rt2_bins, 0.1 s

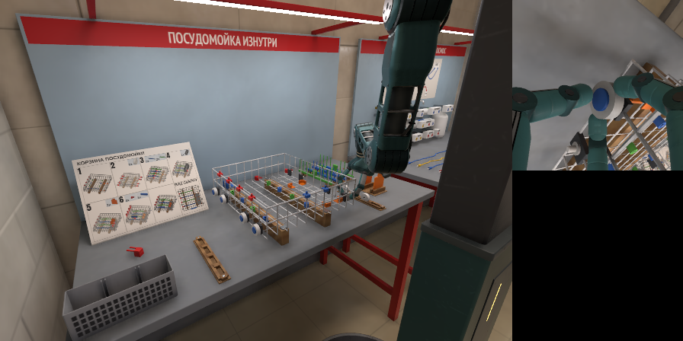R 307 -147 77, 0 48 -88, 0 88 48, 27, tips 0 -14 148, 22 13 152, -23 13 152. Base. Camera -265 596 505, 81 -47 -34, -51 -86 -4

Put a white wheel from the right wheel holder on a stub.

0 128 128 128 135 129 128 200 128 123 129 134 132 130 122 131 130 128 128 128
